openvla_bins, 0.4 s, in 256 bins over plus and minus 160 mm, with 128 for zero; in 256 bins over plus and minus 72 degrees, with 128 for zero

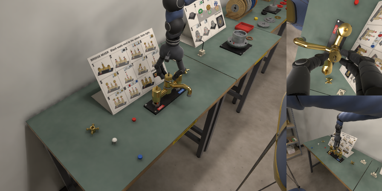R 127 -99 1111, 0 73 69, -91 -28 30, 32, tips 0 -28 176, 15 27 178, -15 27 178. Camera 844, 0 -73 -69

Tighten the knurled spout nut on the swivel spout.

128 128 129 128 85 87 68 128 125 128 128 131 128 128 130 128
